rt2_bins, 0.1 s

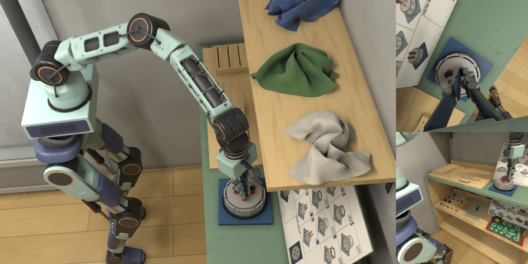R 554 -400 962, 8 -6 -99, -74 -67 -2, 7. Base. Camera 476 -1106 2109, -2 63 -77, 99 -8 -9

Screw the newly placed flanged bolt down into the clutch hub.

0 128 128 128 128 128 128 213 128 128 128
